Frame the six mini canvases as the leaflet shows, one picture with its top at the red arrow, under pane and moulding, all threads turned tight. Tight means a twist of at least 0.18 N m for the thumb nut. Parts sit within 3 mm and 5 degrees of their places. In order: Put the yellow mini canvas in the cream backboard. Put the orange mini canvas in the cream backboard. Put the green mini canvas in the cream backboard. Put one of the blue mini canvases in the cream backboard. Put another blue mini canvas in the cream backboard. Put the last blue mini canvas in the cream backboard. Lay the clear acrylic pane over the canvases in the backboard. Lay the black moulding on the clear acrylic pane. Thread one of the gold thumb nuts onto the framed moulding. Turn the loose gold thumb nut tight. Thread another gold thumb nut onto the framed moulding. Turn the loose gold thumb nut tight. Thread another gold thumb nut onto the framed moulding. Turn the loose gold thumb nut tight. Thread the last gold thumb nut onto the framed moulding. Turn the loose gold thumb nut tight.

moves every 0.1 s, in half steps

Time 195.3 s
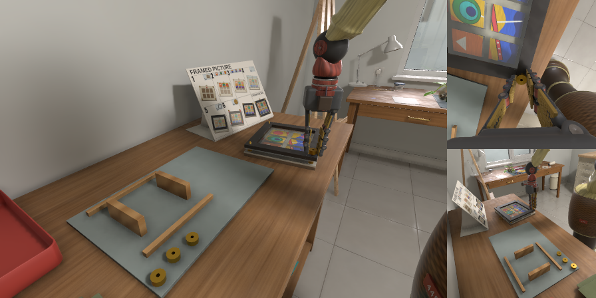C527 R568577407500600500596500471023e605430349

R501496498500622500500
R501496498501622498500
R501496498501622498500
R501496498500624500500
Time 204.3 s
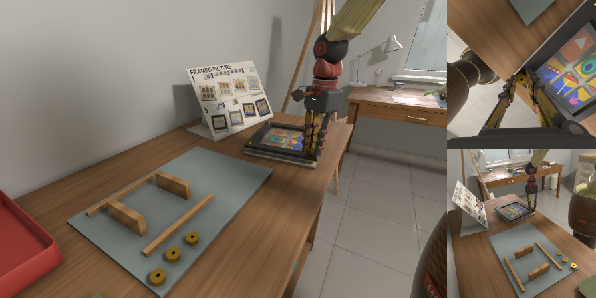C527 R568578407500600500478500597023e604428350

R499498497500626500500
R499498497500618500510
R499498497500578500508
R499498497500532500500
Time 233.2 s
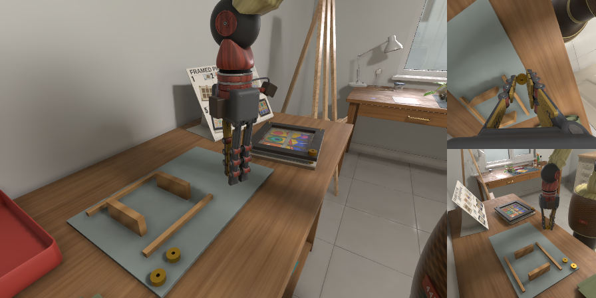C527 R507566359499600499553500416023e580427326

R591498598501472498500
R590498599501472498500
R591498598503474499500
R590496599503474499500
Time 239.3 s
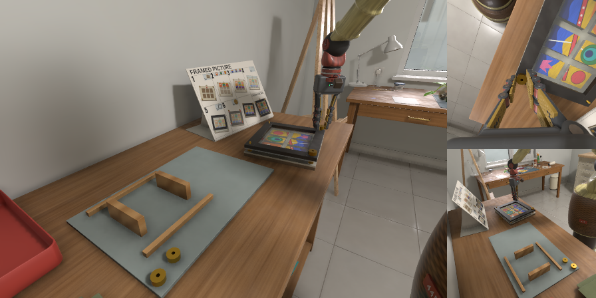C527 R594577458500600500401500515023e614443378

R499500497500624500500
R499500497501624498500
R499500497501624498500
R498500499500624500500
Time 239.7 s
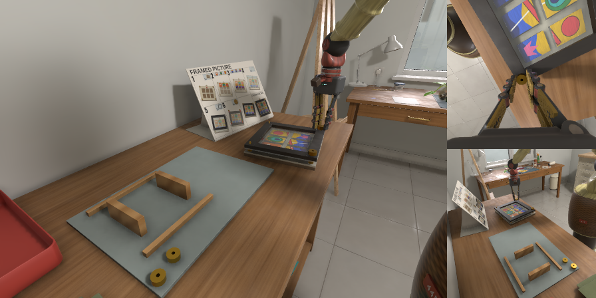C527 R593577457500600500448500585023e614443378

R500500500502624501500
R500502500502624501500
R500502500500624500500
R500502500500624500500
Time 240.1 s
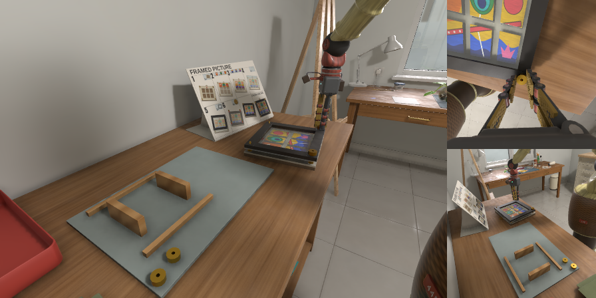C527 R593577457500600500531500595023e614443379

R501502498501616498510
R501502498501576498508
hold
R501500498502506501500
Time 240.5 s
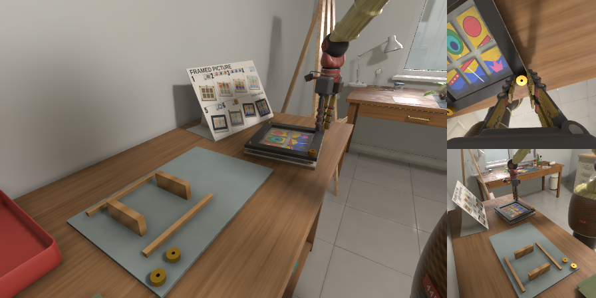C527 R593578458500600500576500565029e614444379

hold
hold
hold
hold
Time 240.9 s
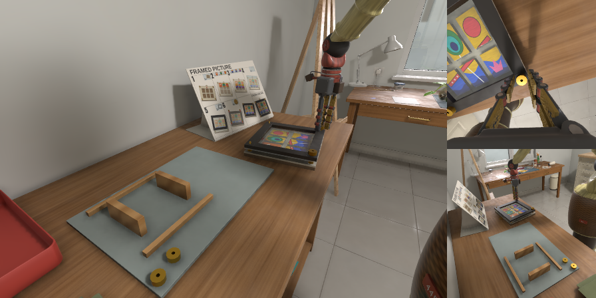C527 R593578458500600500577500564031e614443378

hold
R501496498500450500500
R502494497500400500500
R502494497500374500500
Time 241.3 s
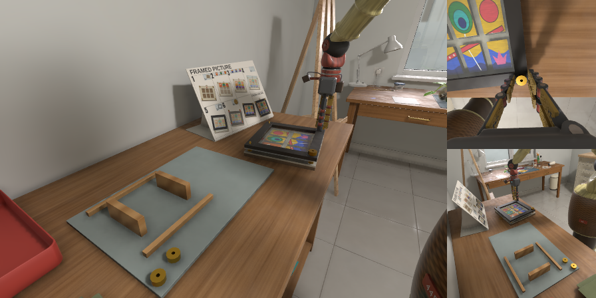C527 R593578458500600500542500591031e614443378

R502494497500372500500
R501496498500372500500
R501496498500372500500
R501496498499372502500
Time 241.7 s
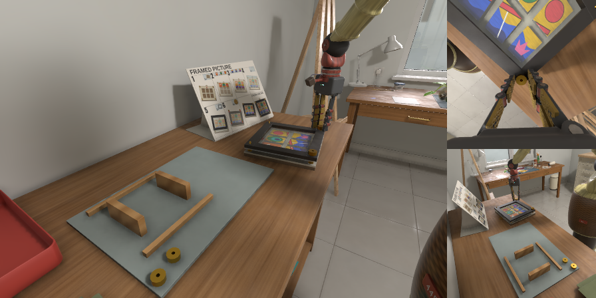C527 R593578458500600500455500589031e614443378

R501496498499372502500
R501496498500372500500
R502496497500372500500
R501496496500374500500
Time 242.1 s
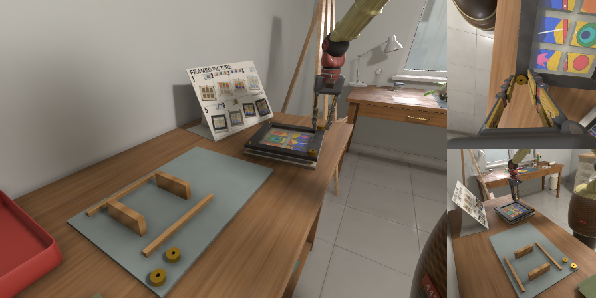C527 R593577458500600500402500520031e614443378

R502496497500374500500
R501496498500372500500
R501496498499372502500
R501496498499372502500
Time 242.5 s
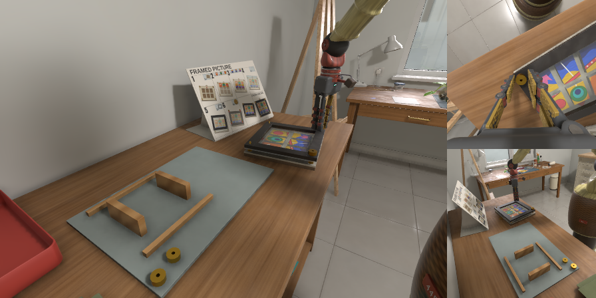C527 R593577457500600500423500436031e614443378

R501496498502372501500
R501496498502372501500
R502496497500374500500
R502496497500374500500
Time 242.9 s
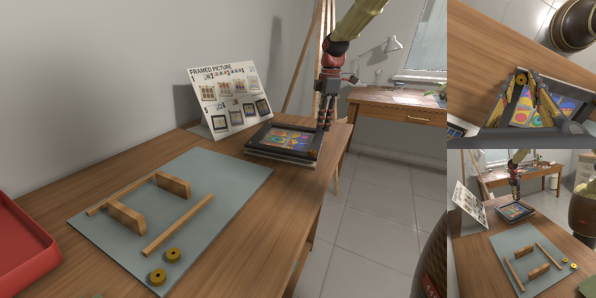C527 R593577458500600500502500400031e614443378

R501496498500372500500
R501496498500372500500
R501496498500372500500
R501496498499372502500
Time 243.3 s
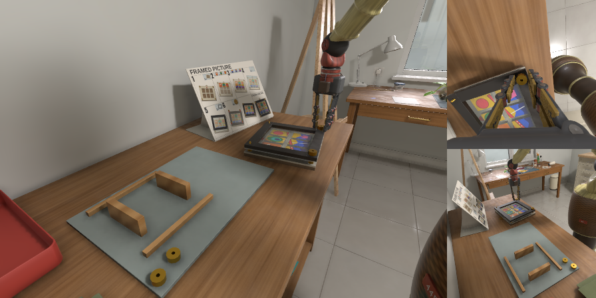C527 R593577458500600500580500440031e614443378

R501496498499380502489
R502496497502422501500
hold
R501496496
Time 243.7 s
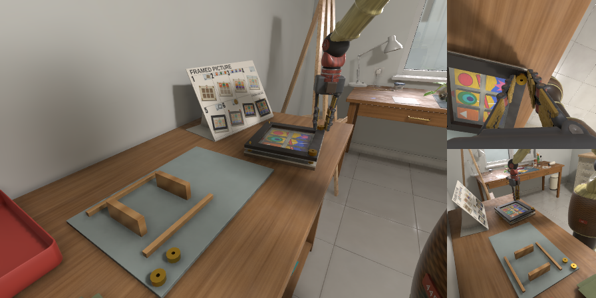C527 R593577458500600501598500481025e614443378

R501496498500500500500
hold
hold
R501496498500500500495
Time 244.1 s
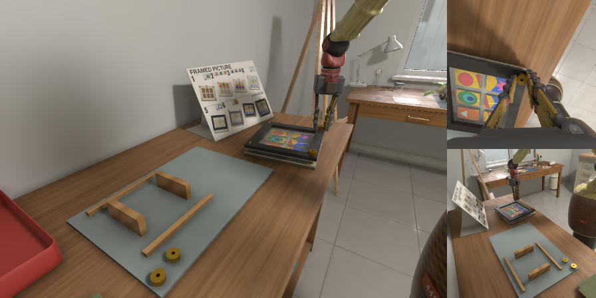C527 R593577458500600500598500481023e614443378

hold
hold
R501496498500550500500
R501496498500600500500
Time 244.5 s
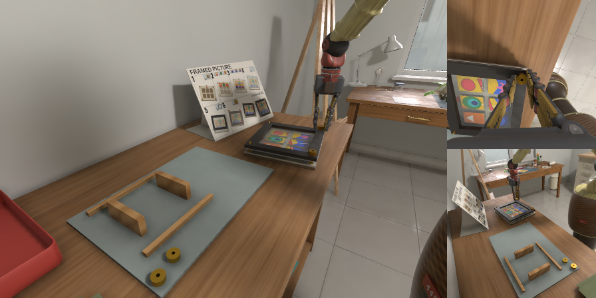C527 R593577458500600500592500460023e614443378

R502498497500626500500
R502498497500626500500
R502498497500628500500
R502498497500628500500
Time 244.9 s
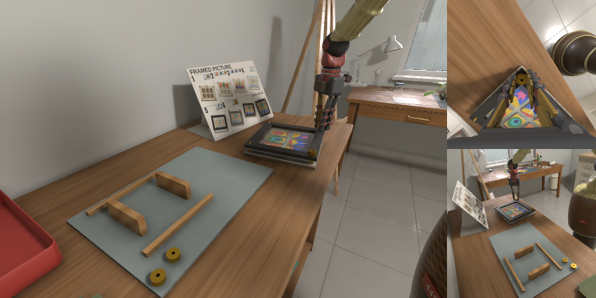C527 R593577458500600500526500404023e614443378

R502498497500628500500
R501498496500628500500
R501498496498628499500
R501498496498628499500
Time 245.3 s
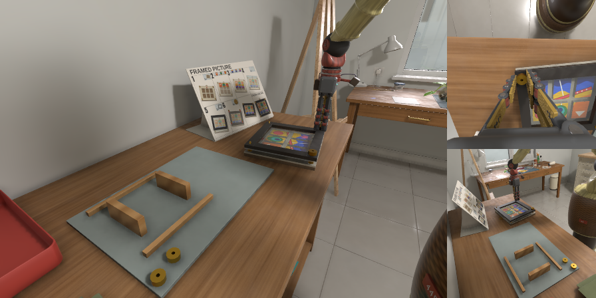C527 R593577458500600500441500419023e614443378

R501498496500628500500
R501498496500628500500
R499498497500628500500
R499498497500628500500
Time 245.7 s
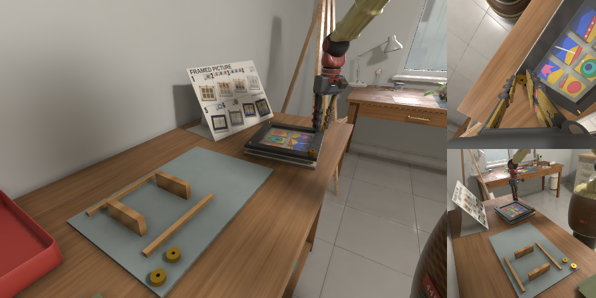C527 R594578458500600500400500496023e614443379

R499498497500628500500
R499498497500628500500
R499498497500628500500
R499498497501628498500
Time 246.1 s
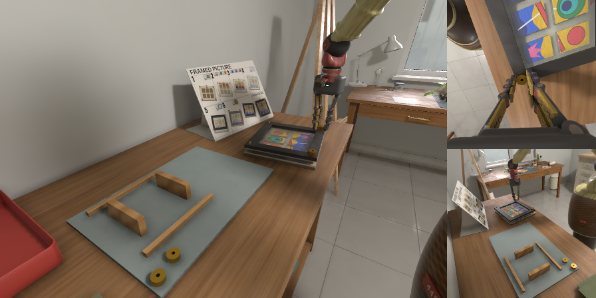C527 R594578457500600500435500576023e614443379

R498498499501626498500
R498498499500626500500
R498498499500628500500
R500498500500628500500
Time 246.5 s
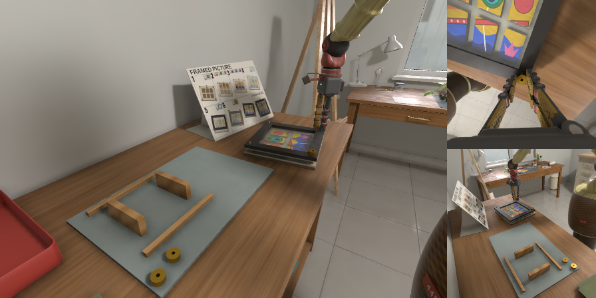C527 R593578457500600500519500598023e614443379

R500498500500628500500
R500498500502620501510
R501498498502578501508
R501498498500532500500
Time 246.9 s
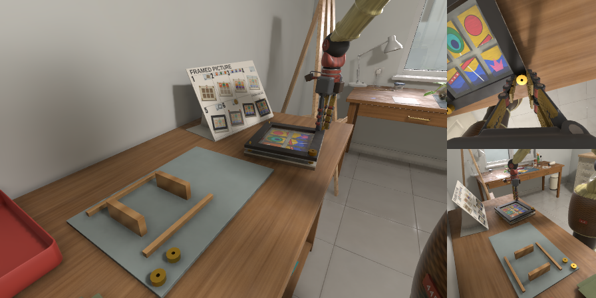C527 R593578457500600500576500565023e614443379

hold
hold
hold
hold
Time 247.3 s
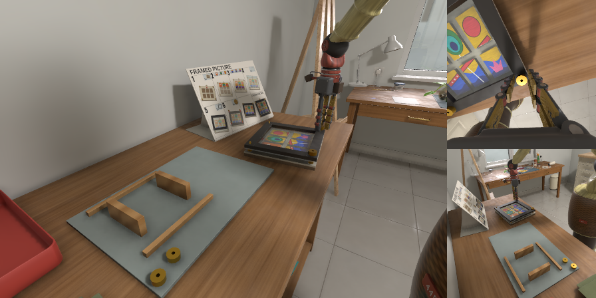C527 R593578458500600500577500564031e614443379

Re499510497
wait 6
R502496497
hold
hold
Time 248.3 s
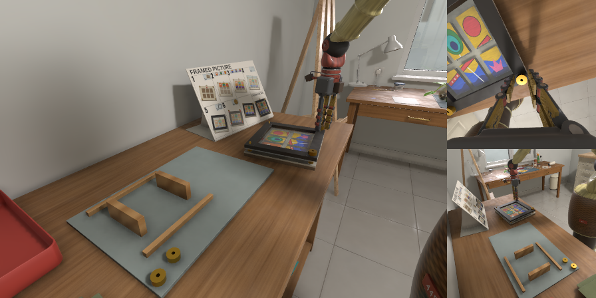C527 R593578457500600500576500564031e614443378

hold
R501496498502450501500
R499494497502400501500
R501494496500374500500
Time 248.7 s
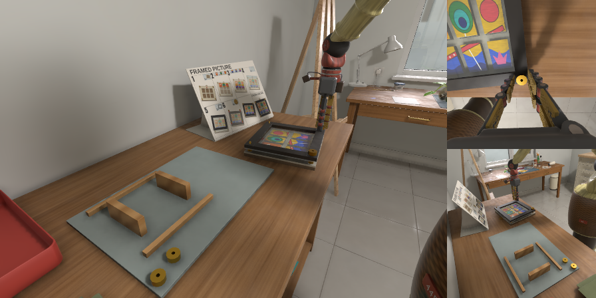C527 R593578457500600500542500591031e614443378

R502494497500374500500
R501496498500372500500
R501496498500372500500
R501496498500372500500
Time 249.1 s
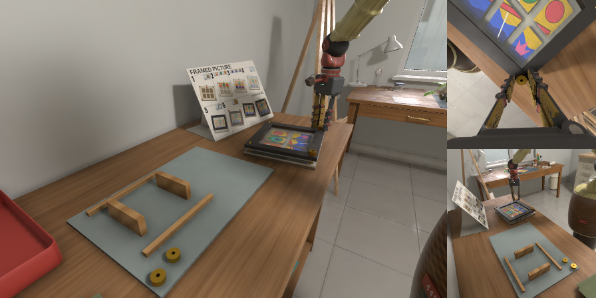C527 R593578457500600500455500589031e614443378

R502496497499372502500
R502496497499372502500
R501496498500374500500
R501496498500374500500
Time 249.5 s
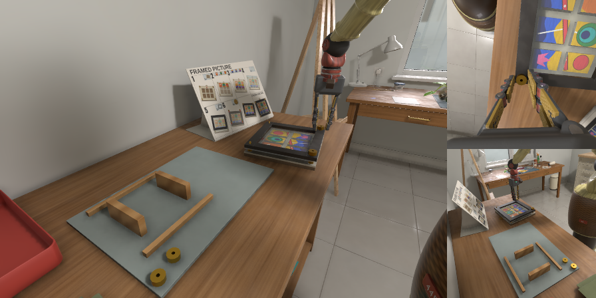C527 R593577457500600500402500521031e614443378

R501498498500372500500
R502498497500372500500
R502496497500372500500
R501496498500372500500
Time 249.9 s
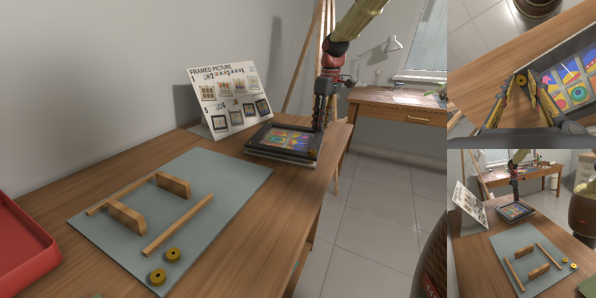C527 R593578457500600500423500436031e614443378

R501496498499372502500
R501496498499372502500
R501496498502374501500
R501496498502374501500
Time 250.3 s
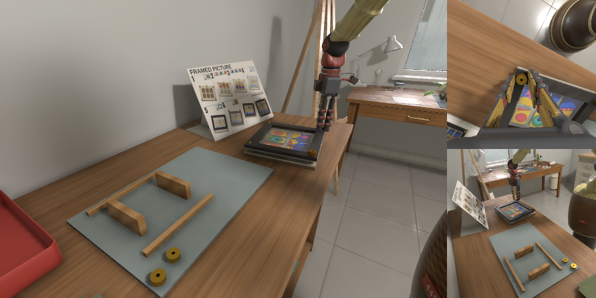C527 R593578458500600500502500400031e614443378

R501496496500372500500
R502496497500372500500
R501496498500372500500
R501496498500372500500
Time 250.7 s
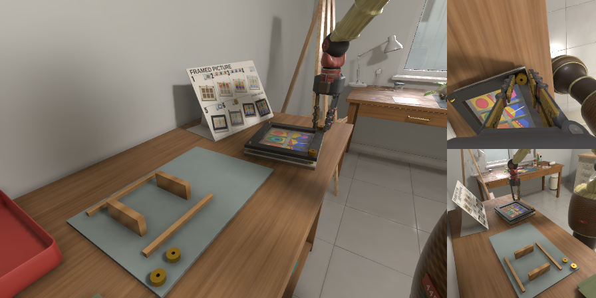C527 R593578458500600500580500440031e614443378

R501496498500380500489
R502496497499422502500
R502496497
hold
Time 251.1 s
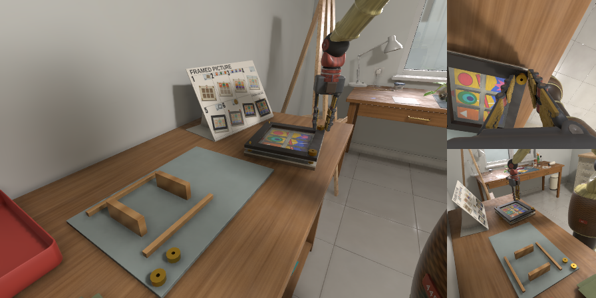C527 R593577457500600500598500481030e614443378

R501496498502500501500
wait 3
R501496498500500500495
hold
hold
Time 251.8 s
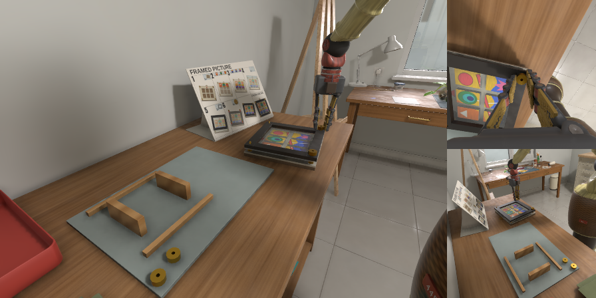C527 R593578457499600500598500481024e614443378

hold
hold
hold
hold
R502496497501550498500
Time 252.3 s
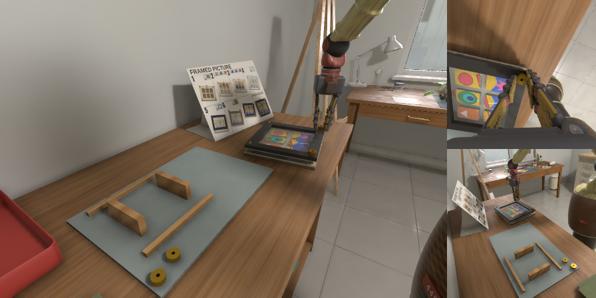C527 R593578457500600500598500481024e614443378

R502496497501600498500
R502496497500626500500
R502496497500628500500
R502496497500628500500
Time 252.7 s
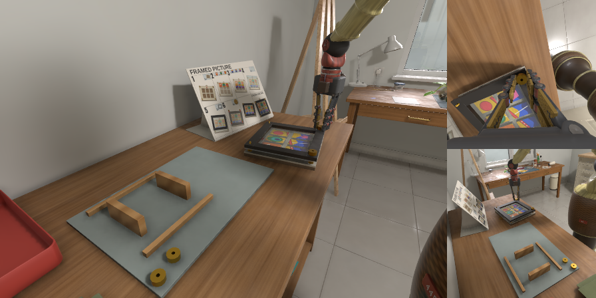C527 R593578458500600500557501418023e614443378

R502496497500628500500
R501496496500628500500
R501496496500628500500
R501496496500628500500
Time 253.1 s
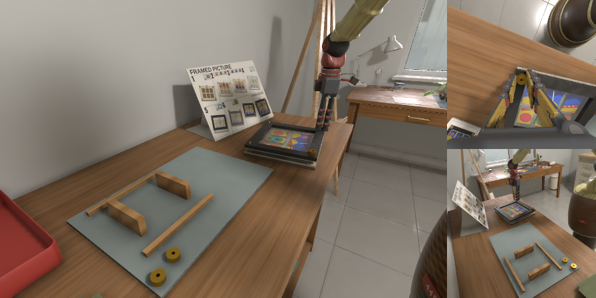C527 R593578458500600501471501404023e614443378

R501496496500628500500
R501496496500626500500
R501496496500626500500
R501496496500628500500
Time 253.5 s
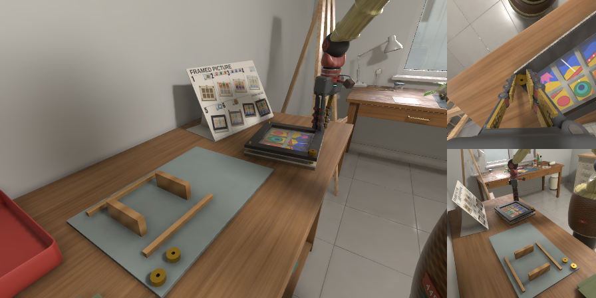C527 R593578458500600501407500463023e614443378

R501496496500628500500
R501496496500628500500
R499496494500628500500
R499496497500628500500
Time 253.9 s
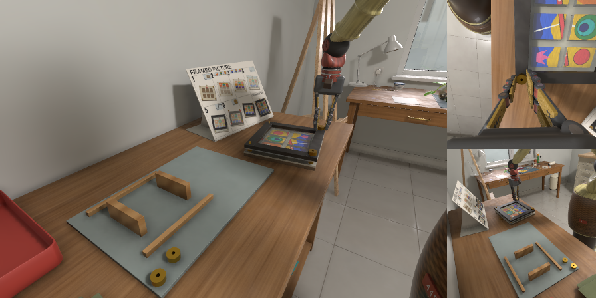C527 R594578458500600500413500550023e614443378

R499496497500628500500
R499498497500628500500
R499498497500628500500
R499498497500628500500
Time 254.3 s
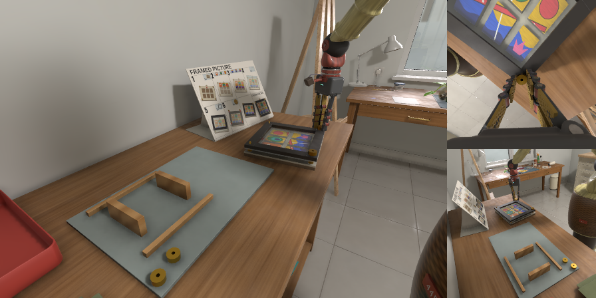C527 R593578457500600500485500599023e614443379

R499498497500628500500
R499498497500628500500
R499498497501620498510
R499498497501578498508
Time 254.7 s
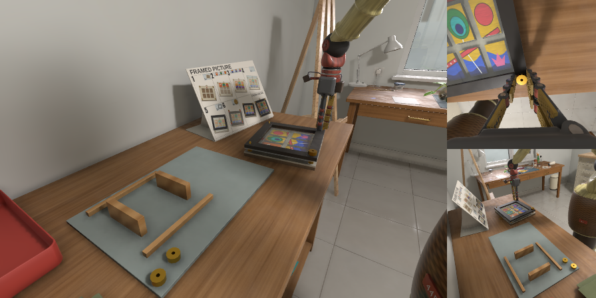C527 R593578457500600500567500574023e614443379

hold
Re501510498
hold
R502494497502500501500
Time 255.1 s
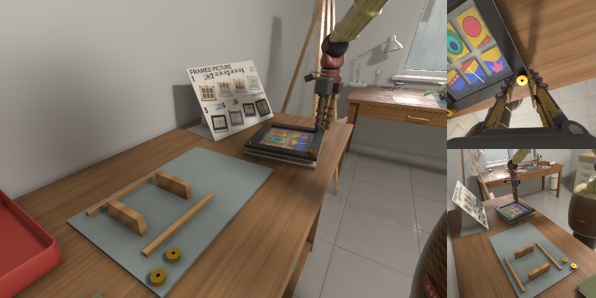C527 R593578457500600500576500565031e614443378

hold
hold
hold
hold
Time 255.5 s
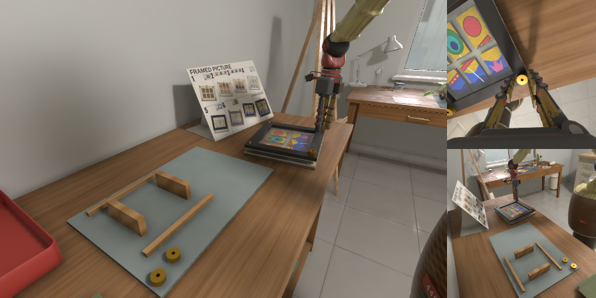C527 R593578457500600501577500564032e614443378

R501496498500450500500
R503496499500400500500
R502496501500374500500
R503496499499372502500
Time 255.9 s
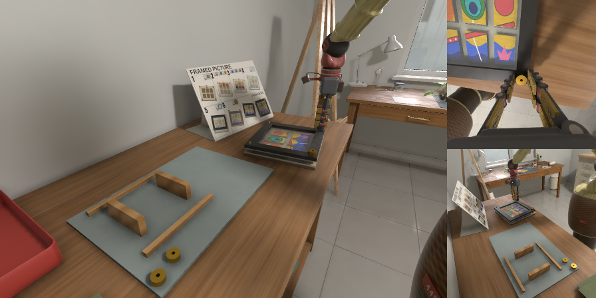C527 R593578458500600501521499598031e614443378

R501496498499372502500
R502496497500372500500
R501496498500372500500
R501496496500372500500
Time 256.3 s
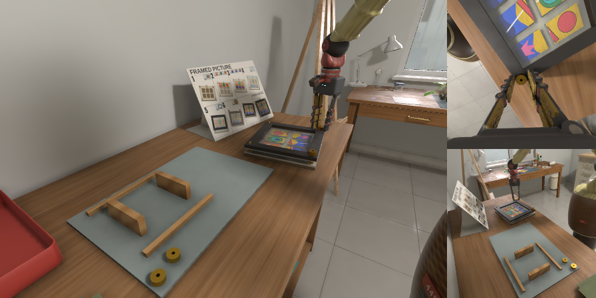C527 R593578458500600500436500577031e614443378

R501498498500374500500
R502498497500374500500
R501496498499372502500
R501496498499372502500
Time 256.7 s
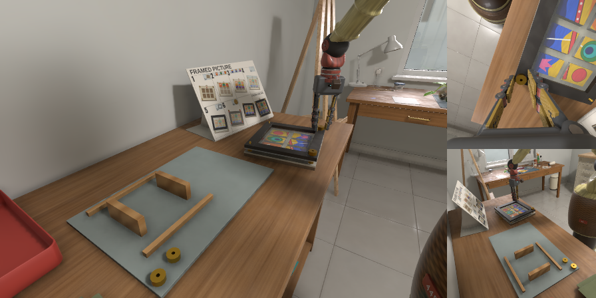C527 R593578458500600500400500498031e614443378

R501496498500372500500
R502498497502372501500
R502496497502372501500
R502496497500374500500
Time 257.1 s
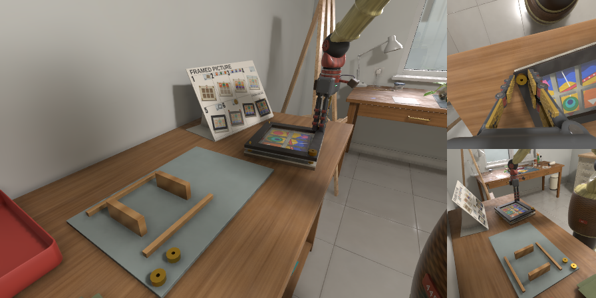C527 R593578458500600500439500420031e614443378

R501496498500374500500
R499496497500372500500
R501496498500372500500
R502496497500372500500
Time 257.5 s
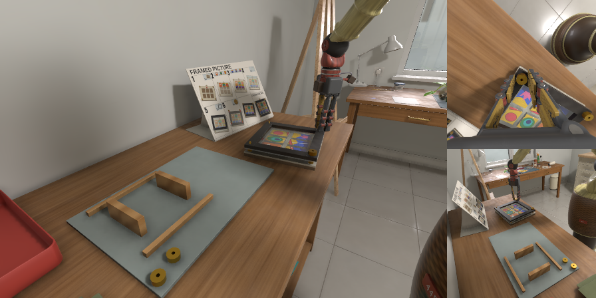C527 R593578458500600500524500403031e614443378

R502496497500372500500
R501496498499372502500
R501496498499372502500
R501496498502382501488
